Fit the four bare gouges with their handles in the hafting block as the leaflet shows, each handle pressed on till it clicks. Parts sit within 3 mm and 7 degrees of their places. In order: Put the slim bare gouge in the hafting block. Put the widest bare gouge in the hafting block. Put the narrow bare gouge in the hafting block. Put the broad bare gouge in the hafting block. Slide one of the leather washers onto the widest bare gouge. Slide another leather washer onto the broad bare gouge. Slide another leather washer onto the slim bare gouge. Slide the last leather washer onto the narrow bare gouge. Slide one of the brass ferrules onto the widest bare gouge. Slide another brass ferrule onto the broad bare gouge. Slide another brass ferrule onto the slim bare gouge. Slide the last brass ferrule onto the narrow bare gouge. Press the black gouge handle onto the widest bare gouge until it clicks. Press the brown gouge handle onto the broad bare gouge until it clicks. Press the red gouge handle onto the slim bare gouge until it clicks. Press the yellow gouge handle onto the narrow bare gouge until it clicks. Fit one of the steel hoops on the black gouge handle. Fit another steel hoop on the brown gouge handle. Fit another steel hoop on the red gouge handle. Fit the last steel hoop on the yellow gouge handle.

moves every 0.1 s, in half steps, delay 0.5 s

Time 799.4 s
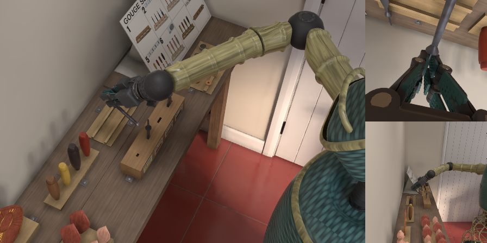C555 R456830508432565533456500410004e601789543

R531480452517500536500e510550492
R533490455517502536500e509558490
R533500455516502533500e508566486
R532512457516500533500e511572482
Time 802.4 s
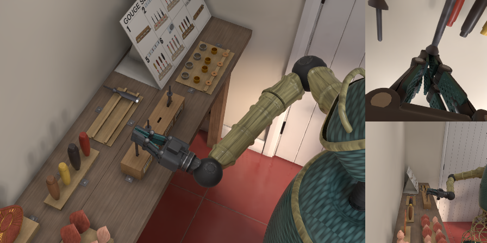C555 R479830474412480542457501410004e613828535

R498512499
R498510499
R501510498
R500510500
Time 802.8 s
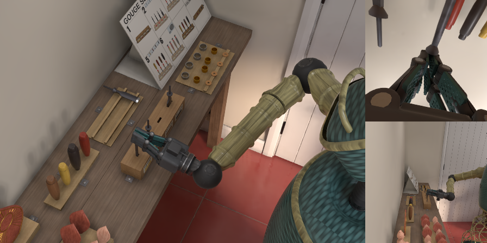C555 R479832474412480542457500410004e614830534

R498510499
R498510499
R499510498
R501510498
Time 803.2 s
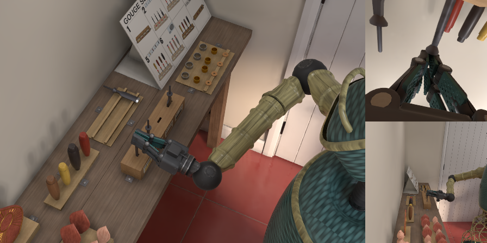C555 R479835474412480542457500410004e614831534

R500510500
R498510499
R499510498
R500500500
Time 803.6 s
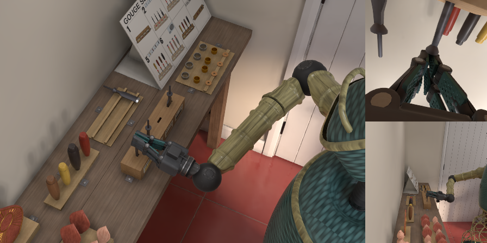C555 R479837474412480542457500410004e614832533

hold
R498500499
hold
hold
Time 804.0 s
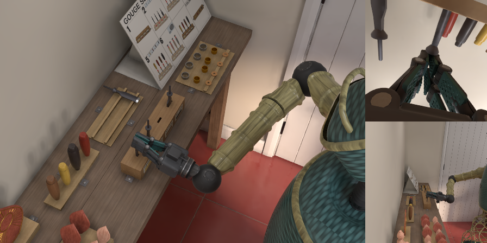C555 R479839474412479542457500410004e614832533

hold
R500500500500500500524
hold
hold
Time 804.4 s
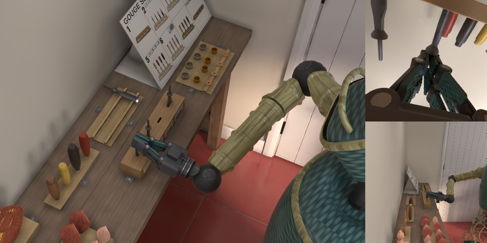C555 R479839474412479542457500410004e614832533

R499500498
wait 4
R500496500
R500480500
R499458502
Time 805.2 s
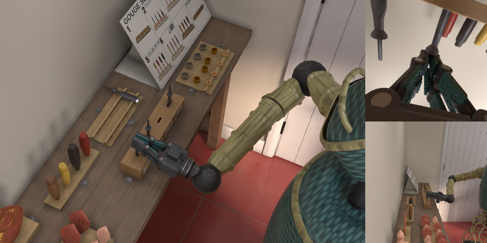C555 R479839474412479542457501410005e614832533

R495434511498500493500e499462518
R490422522493500486500e500444525
R485434540489500478500e504428530
R480458553487500470500e509422529
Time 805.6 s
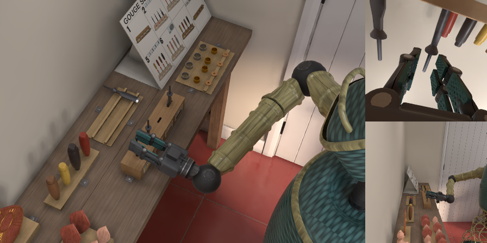C555 R479839473412479542457500410030e614832533

R476482558485500465500e511424528
R478496558485500465500e512428524
R481510557484500467500e511436520
R483518557484500467500e509440515
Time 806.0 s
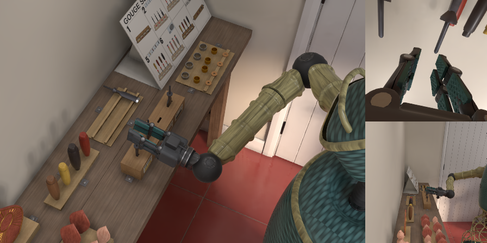C555 R478825476411485543457500410030e613824537

R483528557485500465500e505444512
R483530557483500464500e500446508
R483534556483500464500e496448507
R483536556485500465500e492450506
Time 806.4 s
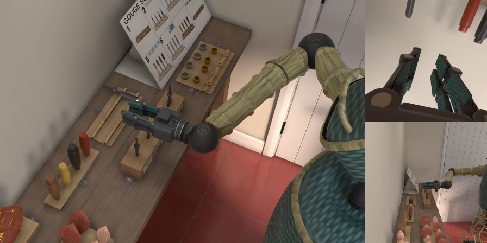C555 R473820489411511543457501410030e615808542

R485536556485500465500e485454502
R485536556485500465500e483456502
R483536556485500465500e477458500
R485536556485500465500e468466496
